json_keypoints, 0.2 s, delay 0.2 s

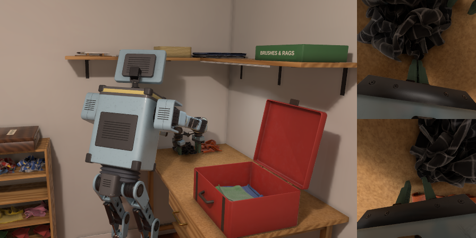R 632 -246 26, -1 -1 -100, 63 78 -1, 30. L 549 -127 15, 22 -2 -98, -54 -84 -10, 2. Base. Camera -1585 -927 767, 91 35 -21, 36 -93 2
{"right": {"points": [634.2, -245.2, 146.3, 616.8, -265.5, 26.6, 648.2, -226.2, 26.0]}, "left": {"points": [522.5, -123.9, 131.7, 542.7, -136.0, 13.5, 554.7, -117.4, 15.7]}, "base": [0.0, 0.0, 0.000]}

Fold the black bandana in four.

{"right": {"points": [644.2, -233.0, 143.9, 627.5, -253.1, 24.1, 658.9, -213.9, 23.7]}, "left": {"points": [522.4, -123.4, 129.1, 541.8, -136.2, 10.8, 554.9, -115.9, 13.2]}, "base": [-0.1, -0.1, 0.000]}
